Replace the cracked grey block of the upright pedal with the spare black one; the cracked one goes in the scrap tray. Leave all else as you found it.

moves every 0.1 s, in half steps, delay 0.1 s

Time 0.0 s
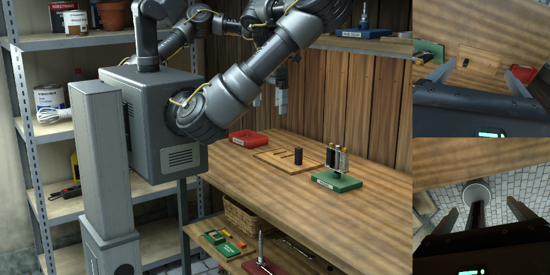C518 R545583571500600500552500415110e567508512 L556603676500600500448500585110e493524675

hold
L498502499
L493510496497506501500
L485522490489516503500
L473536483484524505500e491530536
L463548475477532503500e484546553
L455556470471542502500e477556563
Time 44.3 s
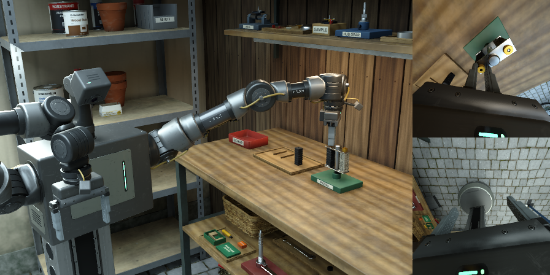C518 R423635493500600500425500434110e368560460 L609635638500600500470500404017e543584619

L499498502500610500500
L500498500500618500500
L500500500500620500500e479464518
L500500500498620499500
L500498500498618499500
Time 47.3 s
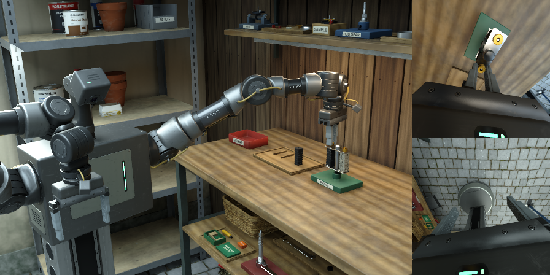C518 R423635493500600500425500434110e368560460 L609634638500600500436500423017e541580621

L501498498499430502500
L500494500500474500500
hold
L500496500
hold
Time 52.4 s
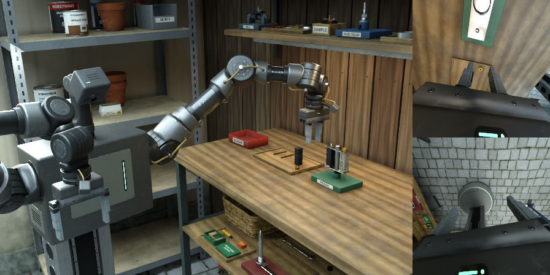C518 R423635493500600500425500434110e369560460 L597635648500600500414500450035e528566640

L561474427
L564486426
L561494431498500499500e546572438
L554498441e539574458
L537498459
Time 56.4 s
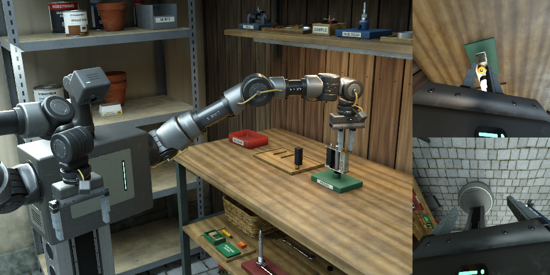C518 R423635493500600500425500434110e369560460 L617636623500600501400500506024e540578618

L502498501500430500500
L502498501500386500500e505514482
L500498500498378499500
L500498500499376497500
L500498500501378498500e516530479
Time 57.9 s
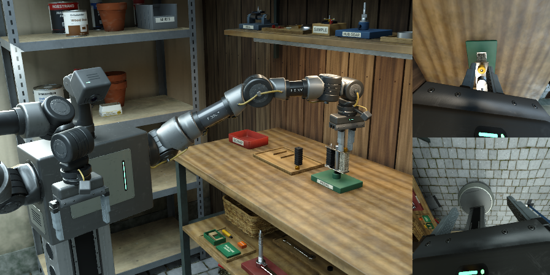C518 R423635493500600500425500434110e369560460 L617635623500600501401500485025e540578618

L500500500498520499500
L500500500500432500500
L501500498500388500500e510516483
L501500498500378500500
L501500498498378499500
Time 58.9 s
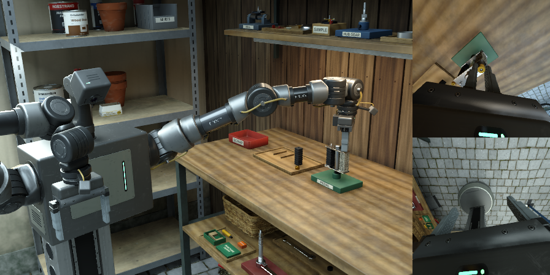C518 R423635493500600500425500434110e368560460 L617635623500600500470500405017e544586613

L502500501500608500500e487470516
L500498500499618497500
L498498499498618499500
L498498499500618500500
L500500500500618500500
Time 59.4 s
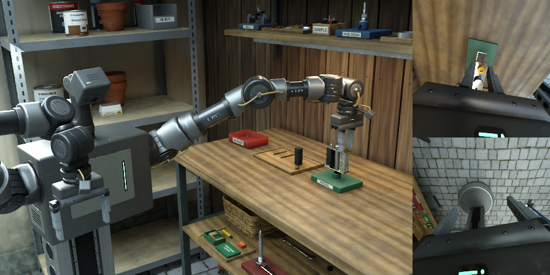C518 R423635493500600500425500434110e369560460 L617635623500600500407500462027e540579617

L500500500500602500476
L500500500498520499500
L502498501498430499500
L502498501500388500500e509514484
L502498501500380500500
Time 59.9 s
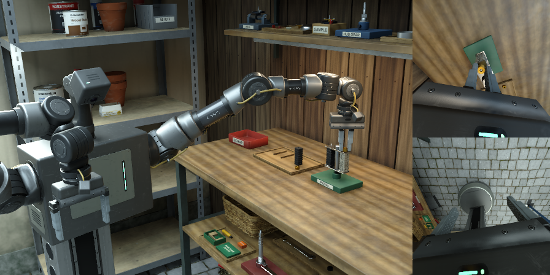C518 R423635493500600500425500434110e368560460 L617635623500600500400500502017e540578619

L500498500500380500500e513526480
L500498500500378500500
L500498500500378500500
L500498500501394498510e517536482
L500498500501476498507
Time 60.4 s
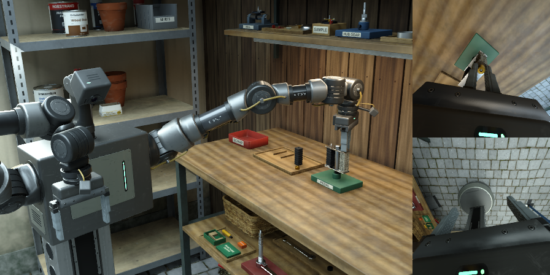C518 R423635493500600500425500434110e368560460 L617635623500600500454500411017e543584614

L500498500500568500500
L497500501500612500500
L499500502500618500500
L500498500500618500500
L501500498500618500500
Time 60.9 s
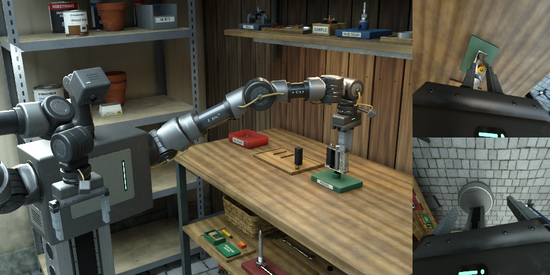C518 R423635493500600500425500434110e369560460 L617635624500600500418500443024e541580616

L501500498498618499500
L498500499500600500476
L499498502500520500500
L500498500498430499500
L500498500498388499500e507512483
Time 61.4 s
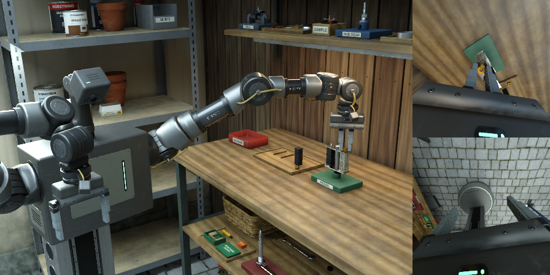C518 R423635493500600500425500434110e368560460 L617635623500600500402500520017e540578619

L500498500500380500500
L500498500500378500500
L500498500500376500500
L500498500501378498500
L500498500501388498500
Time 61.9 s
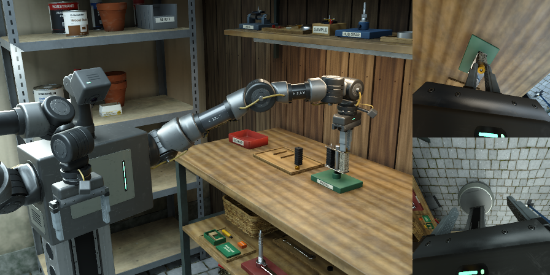C518 R423635493500600500425500434110e368560460 L617635623500600500436500423017e542583615

L500498500500428500500e513530489
L500498500500472500500
hold
hold
hold
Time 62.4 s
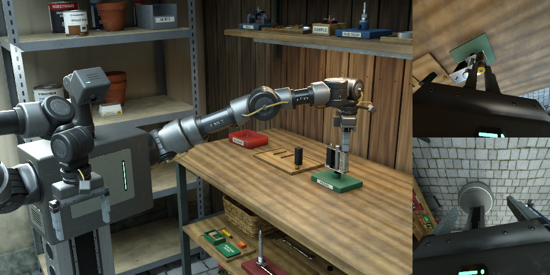C518 R423635493500600500425500434110e369560460 L617635623500600500485500401017e545588613

hold
hold
L500496500
hold
hold
L500500500
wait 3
L500498500500550500510
L500496500500600500507
L500496500500618500500
L500496500500618500500
L498500499500620500500
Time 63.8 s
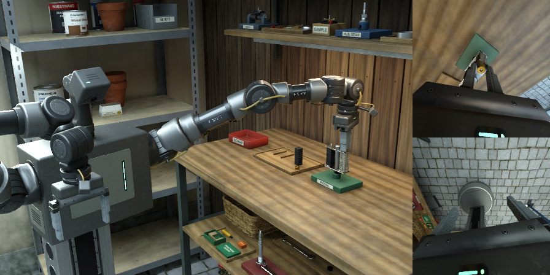C518 R423635493500600500425500434110e369560460 L617635623500600500433500426024e542582615

L498500499498618499500
L500498500498618499500
L499498502500600500476
L500500500500518500500
L500500500500430500500e504506489
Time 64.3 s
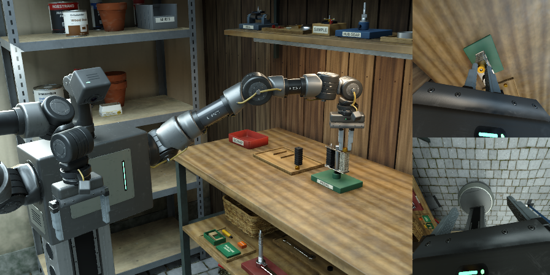C518 R423635493500600500425500434110e369560460 L617635623500600500403500524017e539577619

L500500500500390500500
L500500500500380500500
L500500500498378499500e513524484
L500500500500380500500
L500500500500382500500
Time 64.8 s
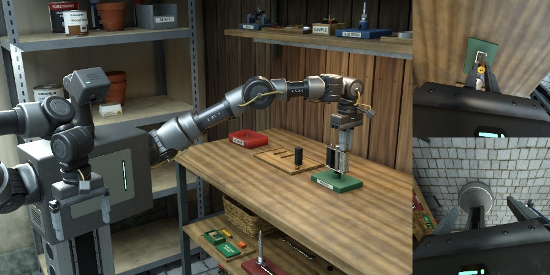C518 R423635493500600500425500434110e369560460 L617635623500600500421500439017e541581616

L500500500500398500510e515534485
L498500499500480500507
L498500499500570500500e491478509
L499498502501612498500
L499498502501620498500
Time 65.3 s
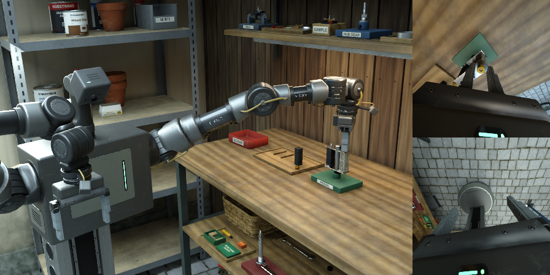C518 R423635493500600500425500434110e369560460 L617635623500600500451500413025e543584614

L500500500500618500500
L501500498500618500500
L500500500500618500500
L500498500500602500476
L500498500498520499500
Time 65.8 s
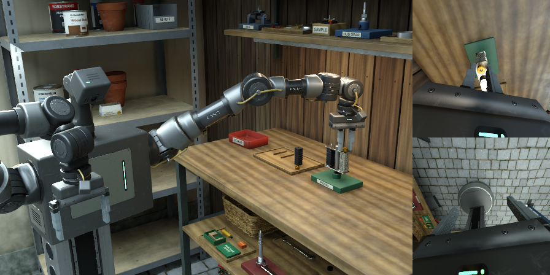C518 R423635493500600500425500434110e369560460 L617635623500600501400500506024e539577618

L500500500498430499500
L500500500500388500500e509514484
L500500500500380500500
L500500500498380499500
L500500500498380499500e517534482
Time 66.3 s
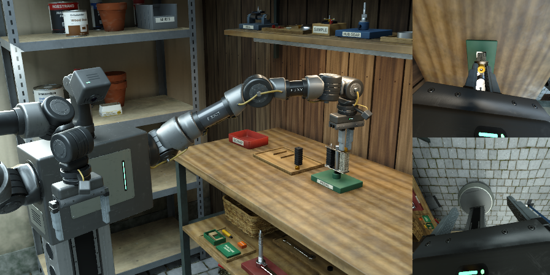C518 R423635493500600500425500434110e369560460 L617635623500600501409500458017e540579617

L500500500500380500500
L500500500500398500510
L500500500500480500507
L500500500500568500500
L500500500500612500500e485466515
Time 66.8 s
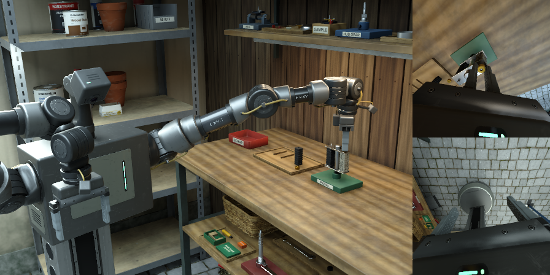C518 R423635493500600500425500434110e369560460 L617635623500600500468500405018e544586613

L500498500500620500500
L500500500500620500500
L498500499498620499500
L500498500498618499500
L500498500500600500476
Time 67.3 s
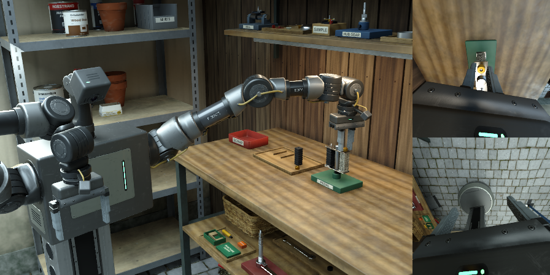C518 R423635493500600500425500434110e369560460 L617635623500600500401500484024e540578618

L500500500500518500500
L500500500500430500500
L500500500500388500500e507514483
L500500500500380500500
L500500500500380500500
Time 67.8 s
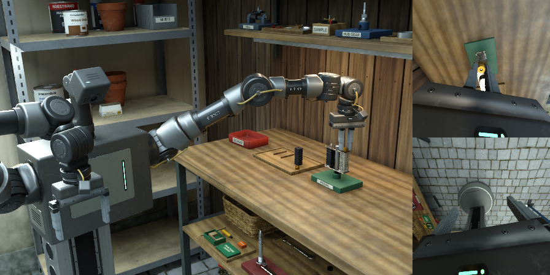C518 R423635493500600500425500434110e369560460 L617635623500600500402500480017e540578617

L500500500501378498500e515530481
L500500500501378498500
L500500500501398498510
L500500500500480500507e505510496
L500500500500568500500
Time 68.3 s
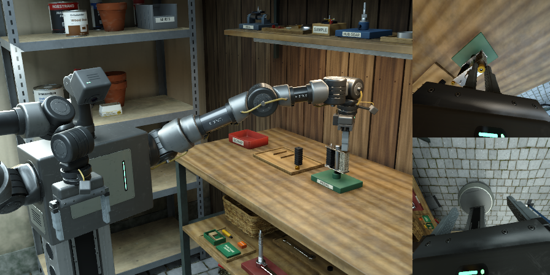C518 R423635493500600500425500434110e369560460 L617635623500600500471500404017e544586613

L500500500500612500500
L498498499500618500500e484468516
L500498500498618499500
L500500500498620499500
L500500500500618500500
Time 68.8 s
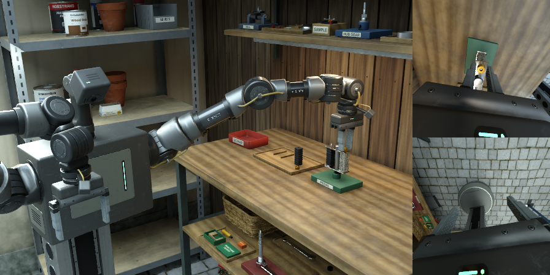C518 R423635493500600500425500434110e369560460 L617635623500600500407500462024e541580617

L500498500500602500476
L500498500498520499500
L500500500498432499500
L500500500500388500500e508514482
L500500500500380500500
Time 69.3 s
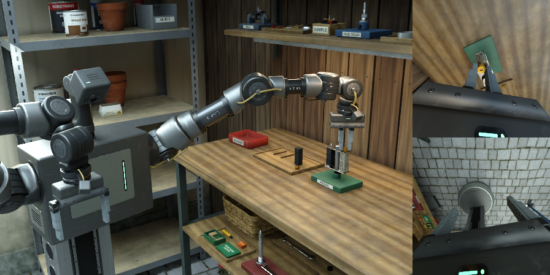C518 R423635493500600500425500434110e369560460 L617635623500600500400500502017e540578619

L500500500500378500500
L500500500500380500500
L500500500500382500500e519540478
L500500500500396500510
L500500500500478500507
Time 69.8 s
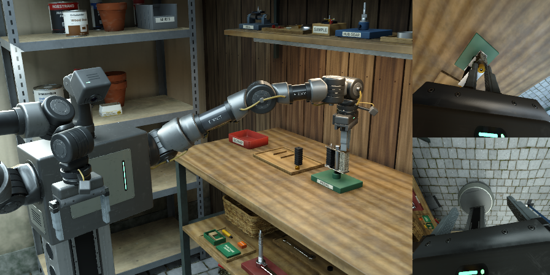C518 R423635493500600500425500434110e369560460 L617635623500600500454500411017e543585614

L500500500500568500500
L500500500500610500500
L500498500501618498500e483468514
L500498500501620498500
L498498499500620500500
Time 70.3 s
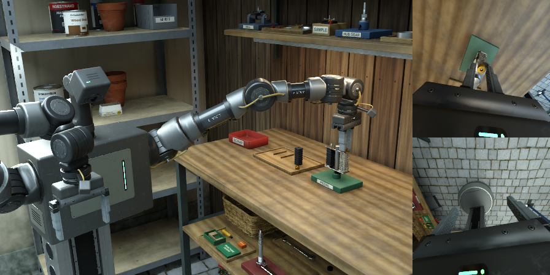C518 R423635493500600500425500434110e369560460 L617635624500600500418500442024e541581616

L500500500500620500500
L500500500500602500476
L500500500500520500500
L500500500500432500500
L500500500500388500500
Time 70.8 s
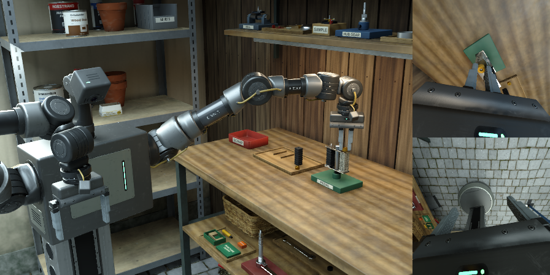C518 R423635493500600500425500434110e369560460 L617635623500600500402500520017e539577618

L500500500498380499500
L500500500498380499500e514528483
L500500500500380500500
L500500500500380500500
L500500500500388500500
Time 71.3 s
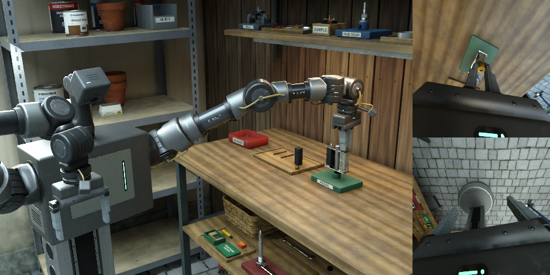C518 R423635493500600500425500434110e368560460 L617635623500600500436500423017e542583614

L498500499500430500500
L498500499500474500500
hold
hold
L500500500500552500510
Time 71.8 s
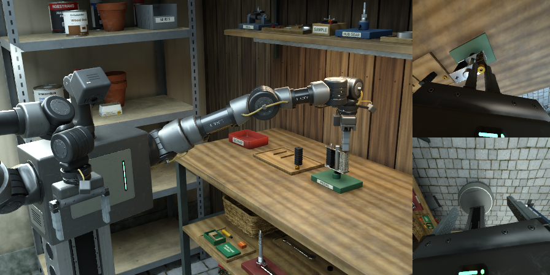C518 R423635493500600500425500434110e369560460 L617635623500600500485500401017e545588612

L500500500500600500507
L500500500500620500500
L502500501500620500500
L500498500500620500500
L497498501500620500500
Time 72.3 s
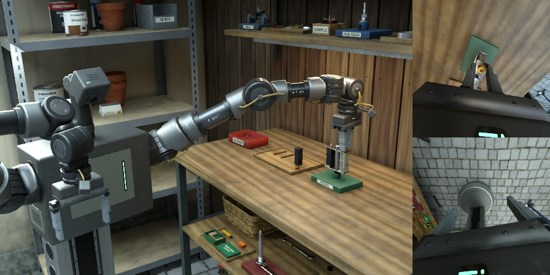C518 R423635493500600500425500434110e369560460 L617635623500600500418500442024e541581616

L500498500500618500500
L500500500500602500476
L500500500498520499500
L502500501498430499500
L502500501500388500500e506512481
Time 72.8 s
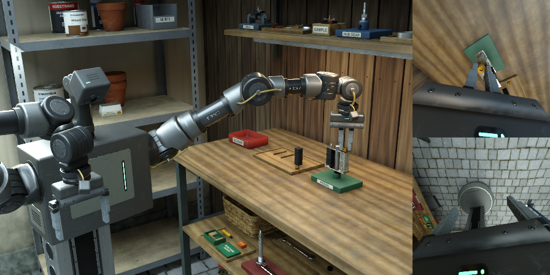C518 R423635493500600500425500434110e368560460 L617635623500600500402500520017e539577619

L502500501500380500500
L500500500500380500500
L500500500501378498500
L500500500500378500500e518538480
L500500500500394500510
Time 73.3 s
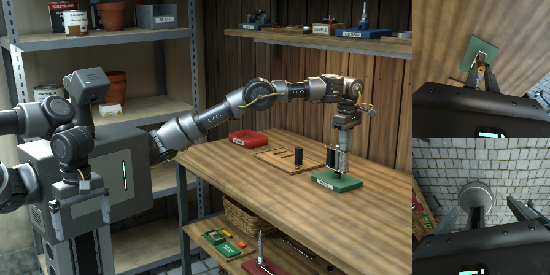C518 R423635493500600500425500434110e369560460 L617635623500600500435500424017e542582615

L500500500500478500507
L500500500501570498500e492480507
L500500500501612498500
L500498500500620500500
L500498500500618500500
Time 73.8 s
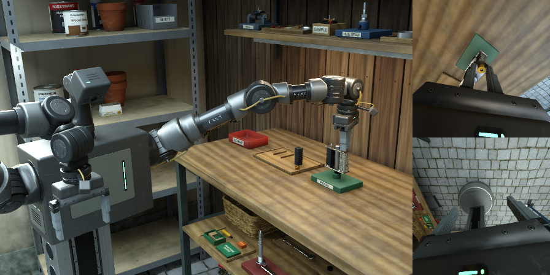C518 R423635493500600500425500434110e369560460 L617635623500600500433500426024e542582615

L500500500500618500500
L500500500500618500500
L500498500500602500476
L500498500498522499500
L500500500498432499500
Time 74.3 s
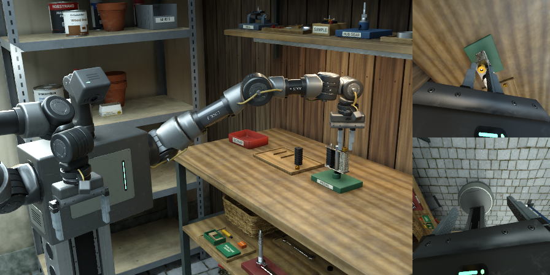C518 R423635493500600500425500434110e369560460 L617635623500600501403500523024e540578619

L500500500500388500500
L501500498500380500500e511520481
L501500498500378500500
L501500498500376500500
L500500500500378500500
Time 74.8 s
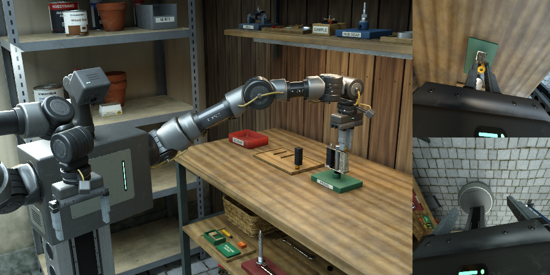C518 R423635493500600500425500434110e369560460 L617635624500600500420500440017e541581616

L502500501501394498510e519538483
L502500501501478498507
L503500499500566500500
L500500500500610500500
L500500500498618499500
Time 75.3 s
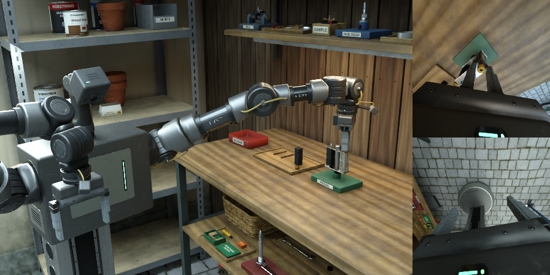C518 R423635493500600500425500434110e369559460 L617635623500600500451500413024e543584614

L498498499498620499500
L500498500500618500500
L500498500500618500500
L500500500500602500476
L500500500498520499500
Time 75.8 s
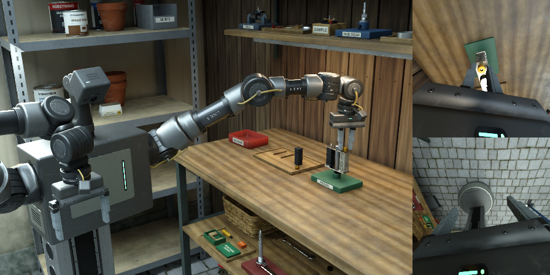C518 R423635493500600500425500434110e369560460 L617635623500600500400500506024e540578619

L500500500498430499500e504506489
L498500499500388500500
L501500498500380500500
L501500498500378500500
L501500498500378500500
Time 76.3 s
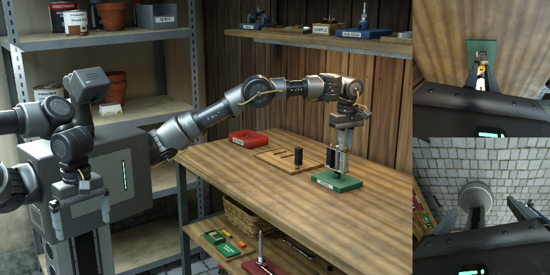C518 R423635493500600500425500434110e369559460 L617635624500600500409500459017e541579617

L503500499500378500500e518540480
L503500499501392498510
L503500499501476498508e506512494
L503500499501566498500
L503500499500610500500
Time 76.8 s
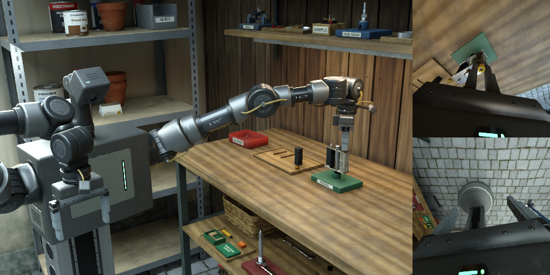C518 R423635493500600500425500434110e369559460 L617635624500600500467500405018e544586613

L501498498498618499500
L500498500498618499500
L500498500500620500500
L500500500500618500500
L500500500500602500476
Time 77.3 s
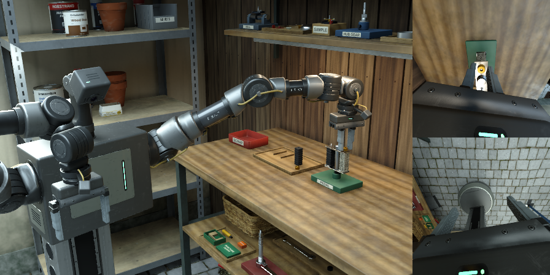C518 R423635493500600500425500434110e369560460 L617635623500600500401500484025e540578618

L500498500498518499500
L500498500498430499500
L501500498500388500500e507514483
L501500498500380500500
L501500498500378500500e513526480
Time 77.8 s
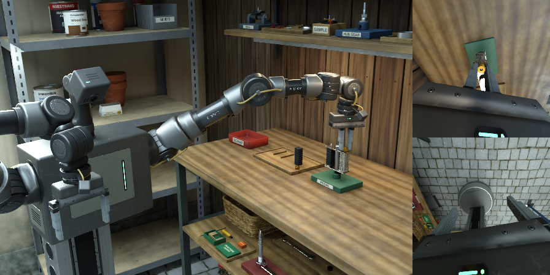C518 R423635493500600500425500434110e369560460 L617635624500600500402500480017e540578618

L501500498500378500500
L503500499501378498500e518538480
L503500499501394498510
L503500499501478498508e506512494
L502500501501566498500
